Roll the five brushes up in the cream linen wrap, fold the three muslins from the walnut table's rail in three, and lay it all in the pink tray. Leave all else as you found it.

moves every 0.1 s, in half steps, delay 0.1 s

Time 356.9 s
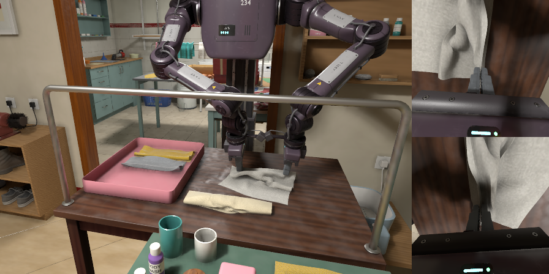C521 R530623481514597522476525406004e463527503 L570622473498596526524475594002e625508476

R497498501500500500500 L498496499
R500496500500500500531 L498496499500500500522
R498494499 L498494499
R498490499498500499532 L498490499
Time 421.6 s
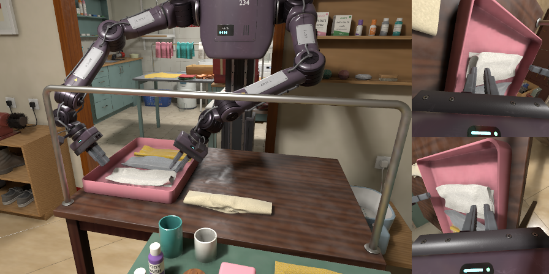C521 R407614480561578486424563518013e411505533 L470614468440580502420440501013e581529476

R496466505500500500506 L510466502500502500505
R499466504 L508466501
R497468503500500500504 L508470501500500500500
R499472502 L506474502
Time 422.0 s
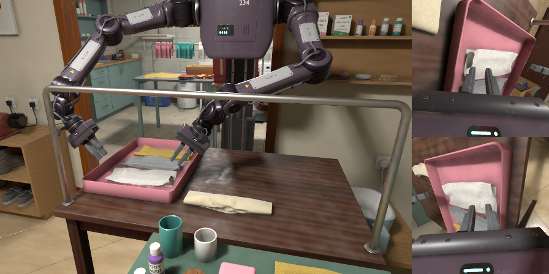C521 R405607481561578486425563518019e408499535 L472607468440580502420440502018e585527474

R499478504 L506478500500500500503
R499482502 L506482500
R501488503 L504488501
hold
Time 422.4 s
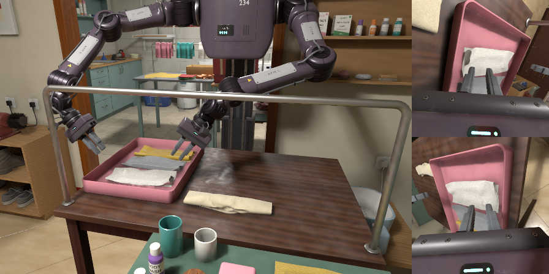C521 R404603481562578486425563518021e407496537 L473602468441580502420440501021e587526473

hold
hold
hold
R506496502
L503498503
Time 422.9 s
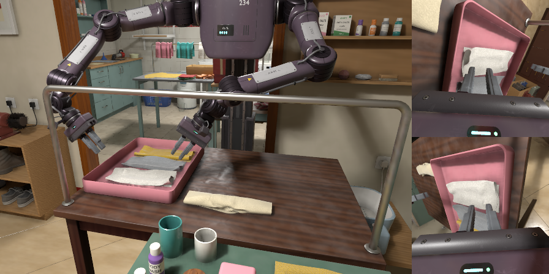C521 R404602481562578486425563518021e407496537 L473602468441580502420441501021e587526473

hold
hold
R520490497498494506503 L517492500499500497503
R538480489494488511509 L533484498500500496506e517484489
